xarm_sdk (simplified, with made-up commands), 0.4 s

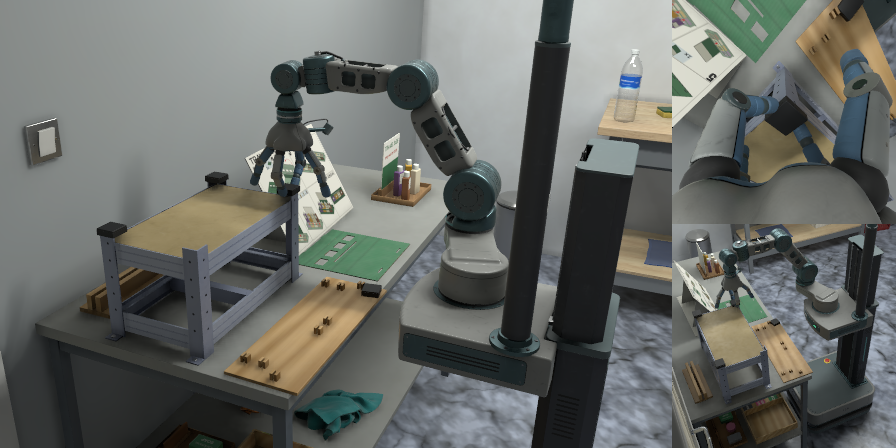R 547 -115 250, 0 1 -100, -1 100 1, 36, tips 0 -23 156, 97 0 156, 0 32 157, -97 0 156. Base. Camera -207 1274 791, 38 -84 -38, -91 -42 1
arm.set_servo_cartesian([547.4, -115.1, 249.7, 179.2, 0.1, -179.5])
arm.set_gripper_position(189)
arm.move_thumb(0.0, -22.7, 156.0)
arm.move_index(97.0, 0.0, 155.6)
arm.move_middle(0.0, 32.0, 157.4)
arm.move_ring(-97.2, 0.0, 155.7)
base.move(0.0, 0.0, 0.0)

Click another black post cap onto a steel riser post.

arm.set_servo_cartesian([548.2, -115.1, 250.9, 179.3, 0.2, -179.6])
arm.set_gripper_position(216)
arm.move_thumb(0.0, -26.4, 156.2)
arm.move_index(97.1, 0.0, 155.5)
arm.move_middle(0.0, 35.4, 157.6)
arm.move_ring(-96.8, 0.0, 155.9)
